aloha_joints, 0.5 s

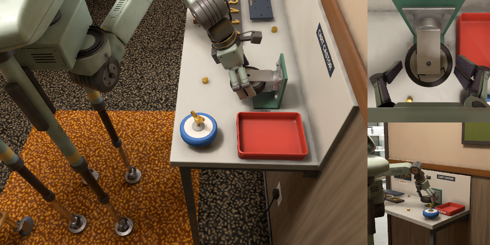R joints -69 109 66 127 83 85 -64, 664 -6 933, 43 0 -91, -1 -100 0, 114. Torso joints 548. Camera 579 -626 1549, -11 60 -79, 99 7 -8
[-1.200, 1.907, 1.147, 2.219, 1.443, 1.488, -1.109, 0.95, 0.548]

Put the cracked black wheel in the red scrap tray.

[-1.196, 1.901, 1.164, 2.220, 1.459, 1.478, -1.111, 0.66, 0.548]
